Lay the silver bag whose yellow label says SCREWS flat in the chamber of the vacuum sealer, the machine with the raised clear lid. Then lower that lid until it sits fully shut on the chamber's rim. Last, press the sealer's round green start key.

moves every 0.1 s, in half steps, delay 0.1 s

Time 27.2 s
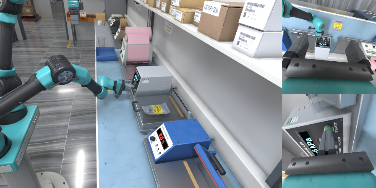C532 R490662521593531519469595494000 L410555521501600500478500598094

R418444473499500508540
R418446473497500508540
R422448473497502508540
R434458476497502508540
R453468484499500506540
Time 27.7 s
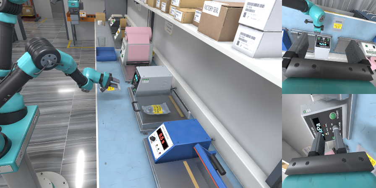C532 R468649514591538518463593493031 L410555521501600500478500598094

R473480490500500504540
R486490495500500502540
R494498497500500500536
hold
hold
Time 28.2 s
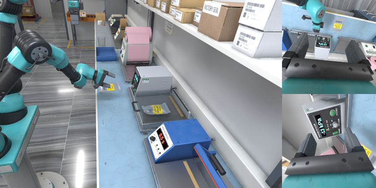C532 R461644512589541518460591492076 L410555521501600500478500598094

hold
hold
hold
hold
hold
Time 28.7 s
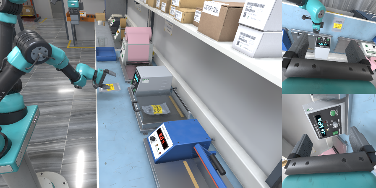C532 R461644512590540518460591492094 L410555521501600500478500598094

hold
hold
hold
hold
hold
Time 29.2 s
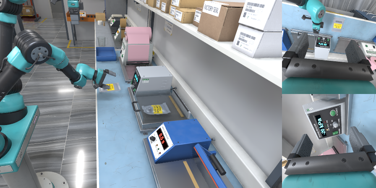C532 R461644512590540518460591492094 L410555521501600500478500598094

hold
hold
hold
hold
hold
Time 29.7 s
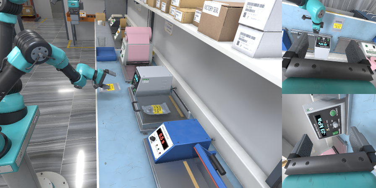C532 R461644512590540518460591492094 L410555521501600500478500598094

done
